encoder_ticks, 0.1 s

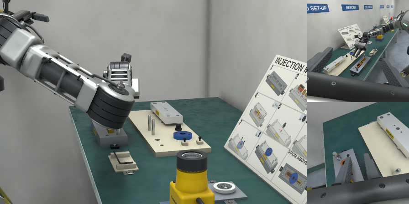R joints 49 51 -65 122 -115 41 0, 423 -39 105, 36 74 -57, 90 -44 0, 28. L joints -13 38 60 128 -41 90 -58, 253 289 318, 34 -94 -7, -89 -29 -35, 110. Torso joints 376. Base. Camera -229 -1406 471, 48 85 -24, 87 -49 0
2603,2631,1311,3439,734,2510,2050,28,1901,2486,2732,3502,1578,3075,1390,110,376,0,0,2048

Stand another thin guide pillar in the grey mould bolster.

2585,2702,1339,3421,768,2473,2033,28,1901,2486,2732,3502,1577,3075,1390,110,376,0,0,2048
